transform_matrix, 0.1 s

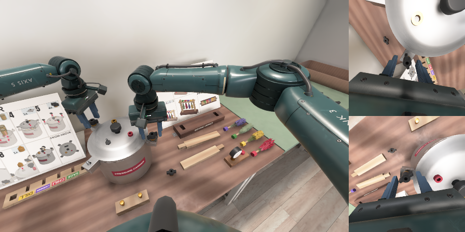R 456 58 192, 0 0 -100, -17 99 0, 48. L 540 297 194, 0 0 -100, -98 21 0, 48. Base. Camera 114 -5 569, 75 -4 -65, -6 -100 0
right matrix: -0.986 -0.167 0.000 0.456 -0.167 0.986 0.000 0.058 0.000 0.000 -1.000 0.192; gripper: 0.048
left matrix: -0.208 -0.978 -0.003 0.540 -0.978 0.208 0.000 0.297 0.001 0.003 -1.000 0.194; gripper: 0.048
base: 0.000 0.000 0.000

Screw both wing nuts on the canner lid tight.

right matrix: -0.882 -0.472 0.000 0.455 -0.472 0.882 0.000 0.058 0.000 0.000 -1.000 0.192
left matrix: 0.069 -0.998 -0.002 0.540 -0.998 -0.069 -0.001 0.297 0.001 0.003 -1.000 0.194
